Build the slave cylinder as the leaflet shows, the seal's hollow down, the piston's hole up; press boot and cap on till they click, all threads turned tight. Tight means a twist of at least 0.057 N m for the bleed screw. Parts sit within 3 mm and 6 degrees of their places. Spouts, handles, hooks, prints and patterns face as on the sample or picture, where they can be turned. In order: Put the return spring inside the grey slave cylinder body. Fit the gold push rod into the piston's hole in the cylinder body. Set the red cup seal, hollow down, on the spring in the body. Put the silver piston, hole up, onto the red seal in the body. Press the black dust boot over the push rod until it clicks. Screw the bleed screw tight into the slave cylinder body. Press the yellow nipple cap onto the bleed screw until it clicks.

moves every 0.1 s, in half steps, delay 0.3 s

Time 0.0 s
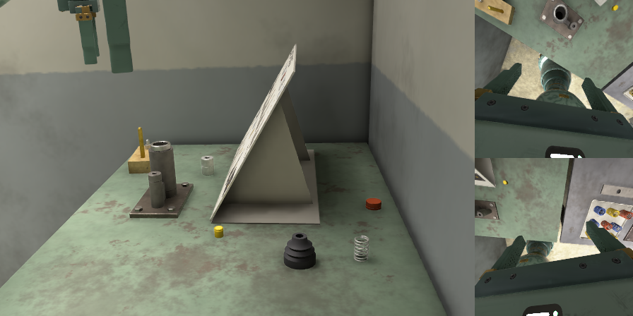C517 R468514393501600501521500402110e423466336 L433523483501600500523500403110e396472545

hold
B502501501
B507504503
B513507505
R502500504 L502502504 B517509507
B519510508
B518510507
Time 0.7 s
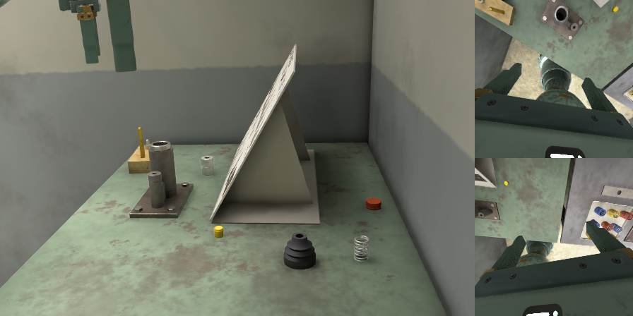C517 R469514394501600501522501402110e424466337 L434522485501600500523500403110e396472546

B514507505
B507504503
hold
hold
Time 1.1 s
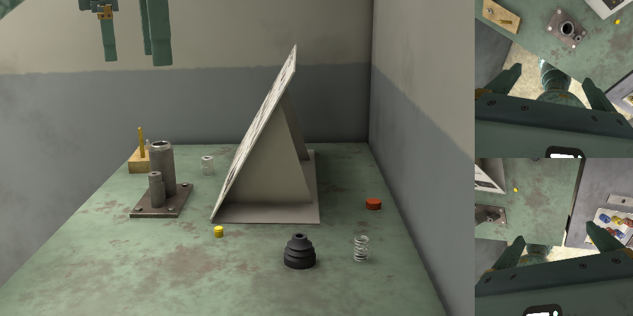C517 R477514403501600500524500403110e432466344 L440523493500600500525500403110e400472553

hold
hold
R503492502500504500500
R505484503499510502460e509502508
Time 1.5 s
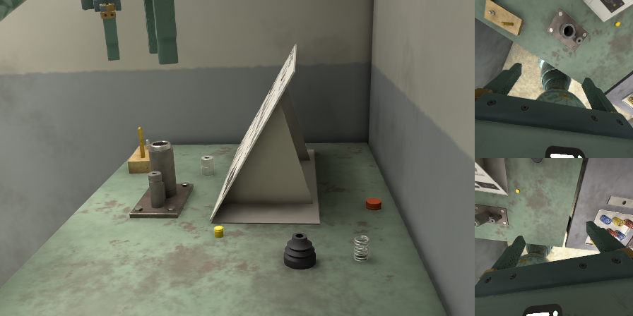C517 R477514404501600501524500403110e434466346 L440523494501600500526500403110e401472554

R514490512499522504460e523512516
R526508518500536507460e532516527
R536528525500550510470e537518535
R541542528499558512500
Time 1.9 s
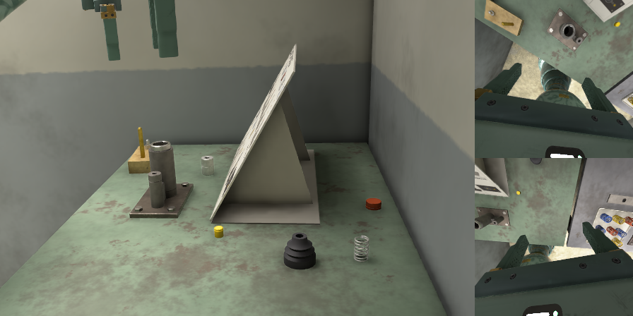C517 R478512405500600500519500402083e435466347 L440523494501600500526500403110e401472554

R543548532501562513500
R543552532504562512500
R546554529505562511500
R548554526506562509500
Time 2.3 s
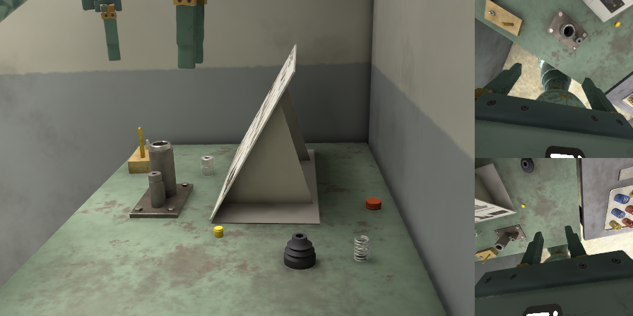C517 R486519410492600502482500402039e442470354 L441523494501600500526500403110e401472554

R549554524507564507500
R549554524509564508500
R550554522510564507500
R554554520511564505500
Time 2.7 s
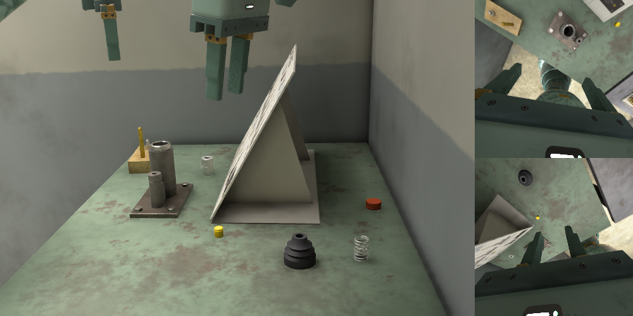C517 R496530417486598510440500420039e450477361 L441523494501600500526500403110e401472554

R556554517512564503500
R556552514512562503500
R557552512513562502500
R559554509513564499500
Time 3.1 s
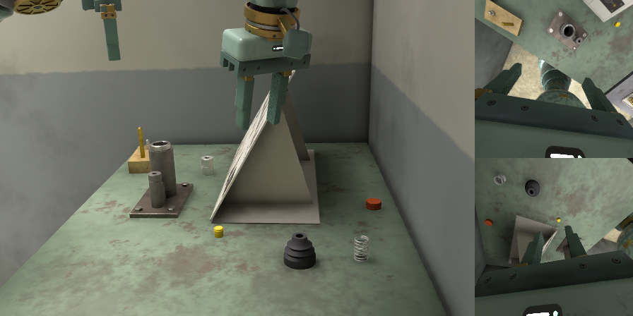C517 R508542421488596524410500456039e456487364 L440523494501600500526500403110e401472554

R561554503514564497500
R562552501512564496500
R564552498513564495500
R566554496512564493500
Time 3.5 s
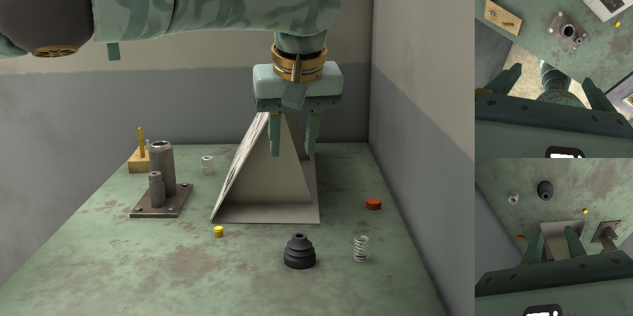C517 R520553424499594535400499500039e459497366 L441523494501600500526500403110e401472554

R566560492510564492500
R563564492511560491500
R551568493508550491500
R535564495505536493500e502532518
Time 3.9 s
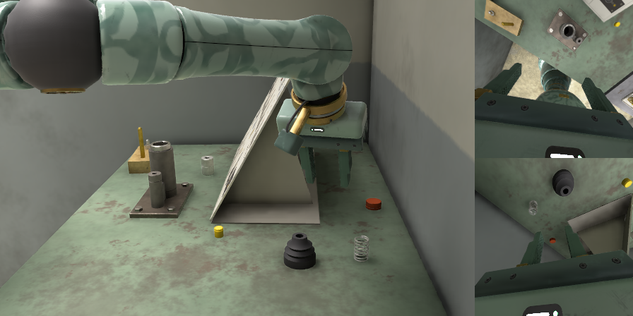C517 R533565423519590539411499545039e460506366 L440523494501600500526500403110e401472554

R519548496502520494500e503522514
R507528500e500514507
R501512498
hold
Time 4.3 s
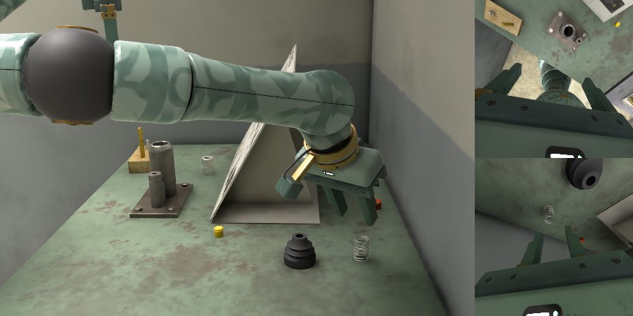C517 R543579422534587535430499571039e461514370 L441523494501600500526500403110e401472554

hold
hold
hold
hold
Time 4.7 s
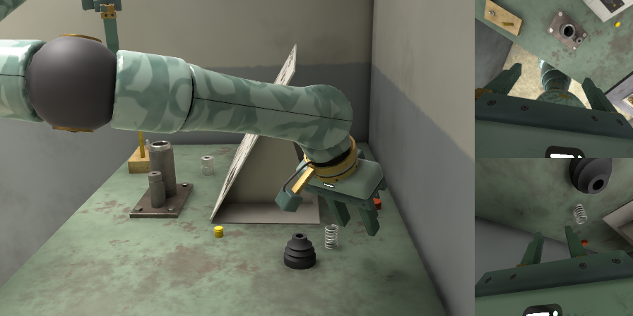C517 R543582422536587534430500572039e461516371 L440523494500600500526500403110e401472554

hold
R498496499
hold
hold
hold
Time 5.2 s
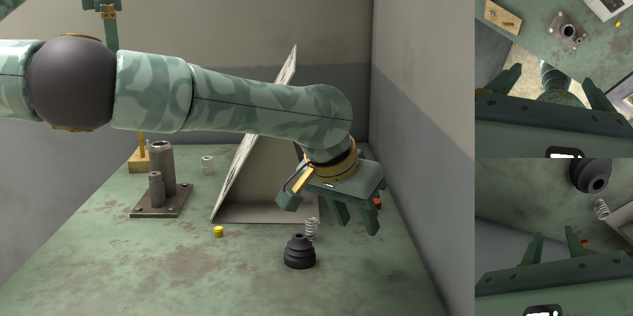C517 R543582422536587534430500572039e461516371 L440523494500600500526500403110e401472554

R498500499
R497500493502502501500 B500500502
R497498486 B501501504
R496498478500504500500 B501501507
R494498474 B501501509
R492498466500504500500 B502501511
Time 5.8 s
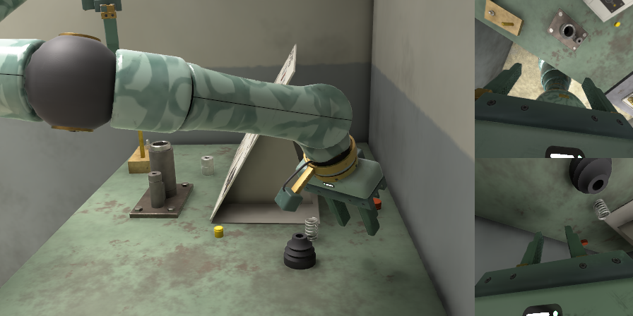C517 R543582421536587535431500572039e461516370 L440523494500600500526500403110e401472554

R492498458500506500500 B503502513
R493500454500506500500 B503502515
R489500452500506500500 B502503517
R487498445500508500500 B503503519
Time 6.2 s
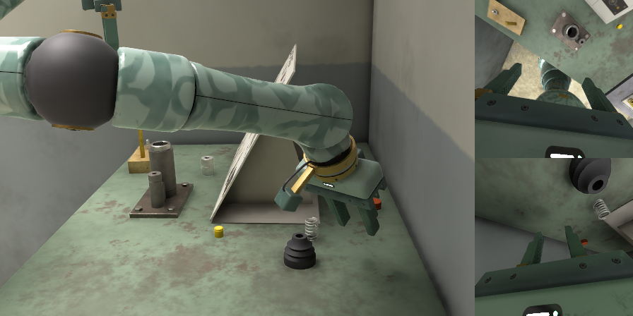C517 R543581421536587535431500572039e462515369 L439523497501600500528500404110e399472556

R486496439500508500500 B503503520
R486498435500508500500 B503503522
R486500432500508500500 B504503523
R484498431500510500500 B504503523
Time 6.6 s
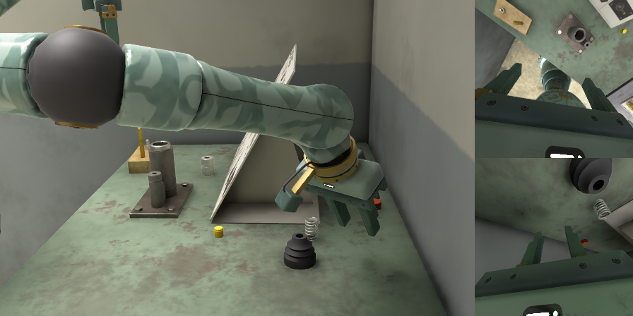C517 R543582421536587535431500572039e464514366 L437523502500600500533500406110e394472560

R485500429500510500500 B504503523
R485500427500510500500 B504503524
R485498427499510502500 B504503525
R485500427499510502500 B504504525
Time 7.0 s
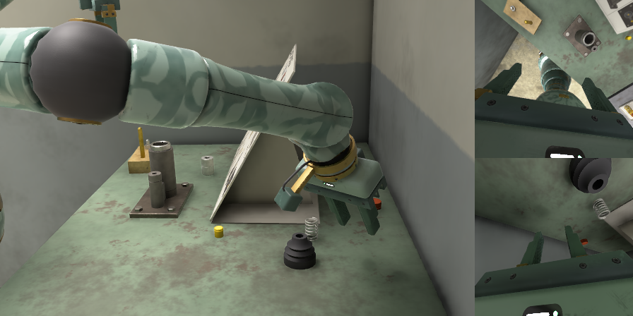C517 R543581421536586535431500572039e465512364 L434523510501600500539500408110e387472564

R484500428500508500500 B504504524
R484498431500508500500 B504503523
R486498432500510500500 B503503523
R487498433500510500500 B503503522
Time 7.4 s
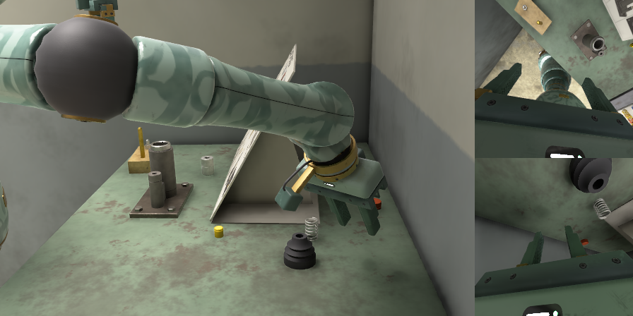C517 R543582421536587534431500572039e467512363 L431523517500600500546500411110e379472568

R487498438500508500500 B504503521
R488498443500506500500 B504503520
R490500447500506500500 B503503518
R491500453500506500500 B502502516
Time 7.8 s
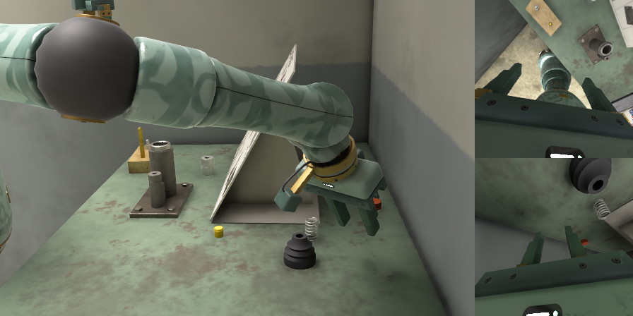C517 R543582421536587535431500572039e467512362 L426523524500600500552500414110e372472571

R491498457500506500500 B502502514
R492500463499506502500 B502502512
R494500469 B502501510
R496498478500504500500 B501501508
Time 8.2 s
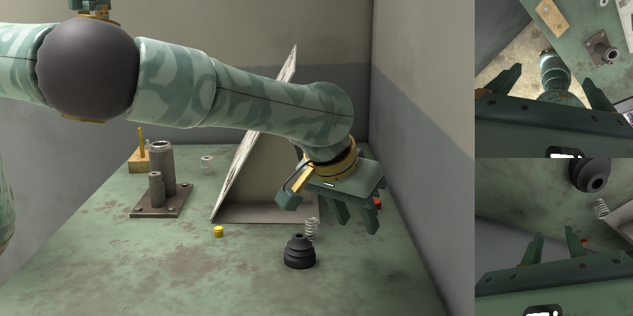C517 R543581422536586535430500572039e467512362 L423523529501600500556500417110e366472573

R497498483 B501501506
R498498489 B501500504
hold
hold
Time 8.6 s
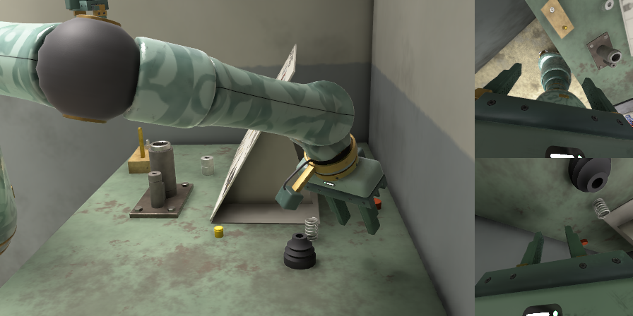C517 R543582422536587534431500572039e467512363 L421523532500600500559500419110e362472575

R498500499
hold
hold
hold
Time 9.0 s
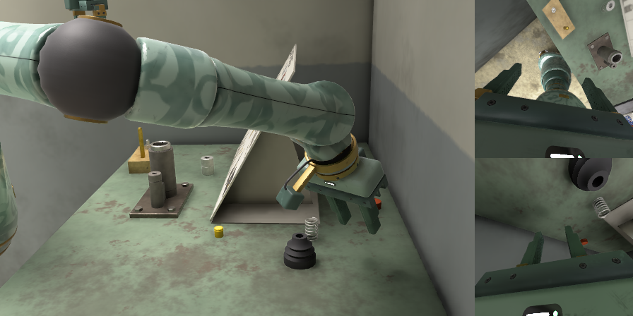C517 R544582422536587535430500572039e467512363 L420523533500600500559500419110e361472575

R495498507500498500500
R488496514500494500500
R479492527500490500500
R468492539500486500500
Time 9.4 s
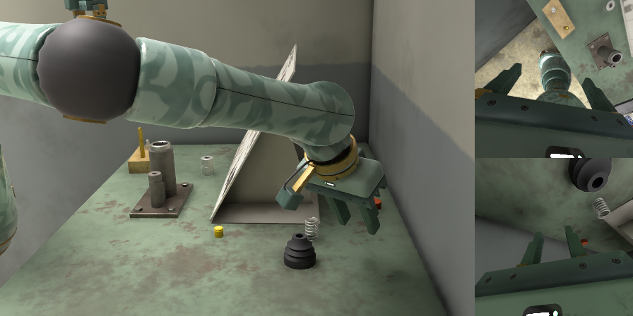C517 R544582422536587535430500572039e467512363 L420523533500600500559500419110e361472575

R458494554500482500500
R452496559500480500500
R454500556500480500500
R463504547502484501500
